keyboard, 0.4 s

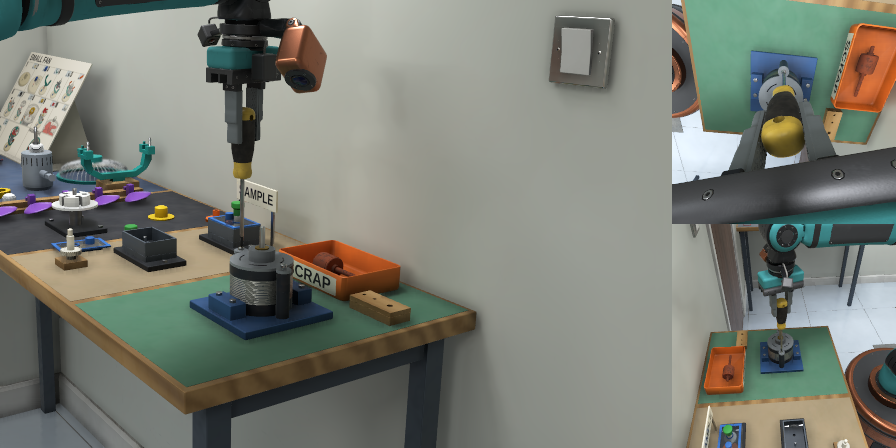R -123 187 1211, 0 100 0, 54 0 84, 31. Camera 442, 1 25 97, 100 -4 0

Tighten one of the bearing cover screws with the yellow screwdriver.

> w2 q48 x9
